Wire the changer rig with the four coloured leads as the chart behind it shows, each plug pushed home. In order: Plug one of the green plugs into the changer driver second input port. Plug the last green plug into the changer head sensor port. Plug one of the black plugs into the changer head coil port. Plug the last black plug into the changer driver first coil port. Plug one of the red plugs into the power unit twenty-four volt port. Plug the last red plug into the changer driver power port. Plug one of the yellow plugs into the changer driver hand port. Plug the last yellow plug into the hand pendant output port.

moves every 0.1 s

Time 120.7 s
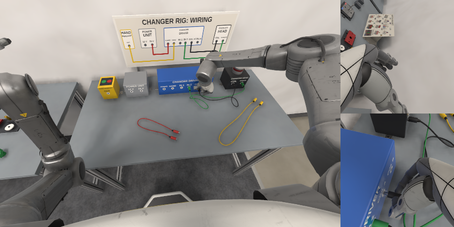C553 R544645406458581541590543507000t518539621i519562622m507549567r489547560e597552335 L373546344495495600595469503104t509510633i525388635m507387635r489387631e408628279 E493553

R499500510t503525489
R498501509t503525489i505478487
R498500508t503525489
R499500507t503525489
R499501507t503525489
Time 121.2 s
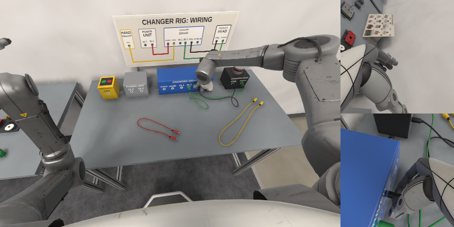C553 R544645409458581541590543507000t518539621i519562622m507549567r489547560e596552336 L373546344495495600595469503104t509510633i525388635m507387635r489387631e408628279 E493553

Rt503525489
Rt503525489
Rt503525489
Rt503525489
Rt503525489 Li499500500m500507500r500502500
Rt503525489 Li496500500m499528494r499521500
Rt503525489 Li493500500m499554474r499555485
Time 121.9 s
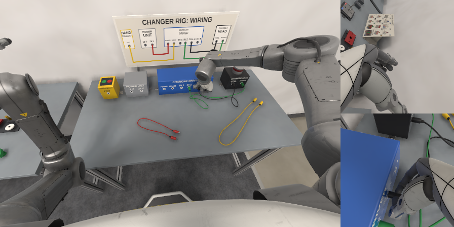C553 R544645409458581541590543507000t518539621i519562622m507549567r489547560e596553336 L373546344495495600595469503101t509510633i523387635m506399634r488393632e408628279 E493553

Rt503525489 Li493500500m500554451r500562458
Rt503525489 Lr501543444
Rt503525489 Lr502515458
Rt503525489 Lm501502492
Rt503525489 Lm501501494r501500494
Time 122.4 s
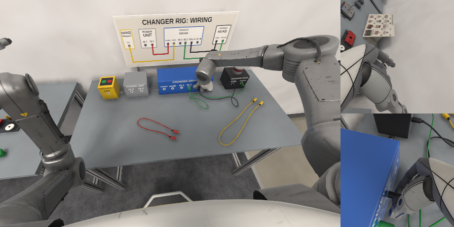C553 R544645409458581541590543507000t518539621i519562622m507549567r489547560e596553336 L373546344495495600595469503074t509510633i517388634m506453585r489457573e408628280 E493553

Rt503525489
Rt503525489
R499500506t503525489 L503502503499501500500t501495501i500508502
R499500503t503525489 L509504508497505501500t501492501i499511502
R500501502t502516494i503486493 L517508514496509501500t502490501i500513501
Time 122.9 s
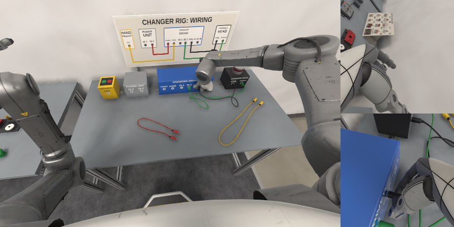C553 R544645409458581542590543507000t518539621i519562622m507549567r489547560e596552336 L375547345498497600595469501065t509505634i516395636m507453580r490457571e408627280 E493553

Rt500503499i500497499 L525512517494513502500t502490500i500511500
R500498501t500499500i499500500 L530515518492516503500t501491500i500509497e498500499
R500492499i499500500 L532518516492518503500t502491496i500509493e496502496
R502485494t500500499i500500499 L533521513492518503500t502491493i500509490e498504494
R506478487500499499500t500499500i500501500 L533522509492518504500t502490491i500509491e499504492
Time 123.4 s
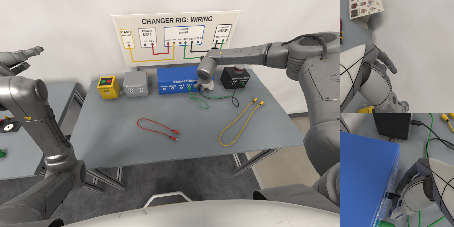C553 R545641407458581542590543507002t518538621i519564623m507549567r489547560e598549334 L392555354525510596594473478040t512489631i516413629m507453580r490457571e409629276 E493553

R513473482501498497500t500496500i500503499 L533523506492518505500t502490492i500509495e499505490
R521471478502498495500t499496501i499505501m500499505r500498505 L533525505493518505500t502490495i501510498e498505488
R528473477503497493500t499496501i499505501m500499506r500497507 L532526505493517505500t501492497i501510499e497506487
R533476477503496493500m500500506r500497507 L532527504493517506500t501494499i501506500
R536479478503496493500t500498501m500500506r500499506 L531527502494518506500i501505500
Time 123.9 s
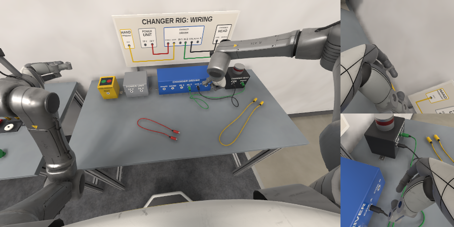C553 R556627397463582543593535513009t517533622i518569623m507548573r489544567e610537327 L410569357551526582586477454019t515476622i518427624m507453580r490457571e409633269 E493553

R539482478503497492500m500499506e524479479 L531528501494518506500t500496500
R540486479503497492500r500500503 L531529499494518506500i500502500
R540488479504497493500m500499503 L531529498495518507500t501495500
R540491480504497493500 L530529498495517508500t500498499i500503499
R536494483503497494500 L530529497495517508500t500499500i500501500
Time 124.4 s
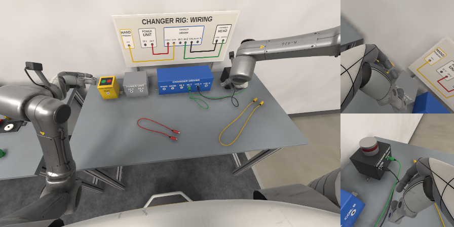C553 R578619386471583547596521521010t517532622i518570623m507547580r489544571e625528313 L428584356570540559570481431012t516470622i518431624m507453580r490457571e407635261 E493553

R529497486502498495500 L530529496496518507500t500498500i500499500
R521500490502498496500 L530529495497518507500i500499500
R513502493 L529530495497518508500
R506502496 L529530494497517509500
L529530493498517509500
